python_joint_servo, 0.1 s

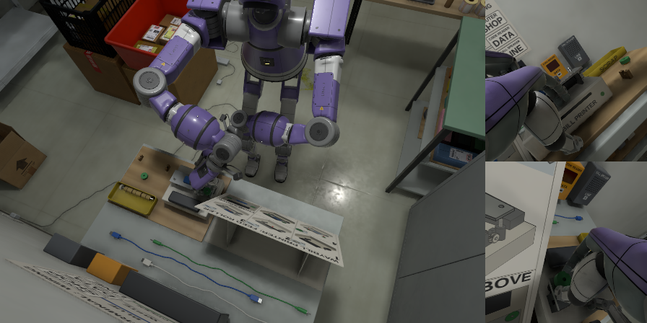R joints 114 23 -104 94 58 -98 129, 550 -111 109, 0 0 -100, 57 -82 0, 12, tips 14 28 124, 15 64 125, 7 45 62, -10 43 56. L joints 88 12 -109 108 -16 -71 97, 447 -152 52, 45 -26 -85, -73 43 -53, 60, tips 15 -10 124, 24 -85 125, 7 -84 125, -10 -40 66. Torso joints 432. Base. Camera 887 152 1086, -43 -15 -89, -22 97 -6
right.servo_j([1.995, 0.403, -1.823, 1.642, 1.017, -1.708, 2.243])
right.gripper.move(0.012)
right.move_thumb(0.014, 0.028, 0.124)
right.move_index(0.015, 0.064, 0.125)
right.move_middle(0.007, 0.045, 0.062)
right.move_ring(-0.010, 0.043, 0.056)
left.servo_j([1.544, 0.212, -1.905, 1.887, -0.276, -1.235, 1.686])
left.gripper.move(0.060)
left.move_thumb(0.015, -0.010, 0.124)
left.move_index(0.024, -0.085, 0.125)
left.move_middle(0.007, -0.084, 0.125)
left.move_ring(-0.010, -0.040, 0.066)
torso.move(0.432)
base.move(0.000, 0.000, 0.000)

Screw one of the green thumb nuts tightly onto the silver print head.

right.servo_j([2.003, 0.430, -1.833, 1.685, 0.986, -1.666, 2.182])
right.gripper.move(0.009)
right.move_middle(0.007, 0.045, 0.063)
left.servo_j([1.544, 0.212, -1.905, 1.885, -0.274, -1.234, 1.686])
left.gripper.move(0.059)
left.move_middle(0.007, -0.083, 0.125)
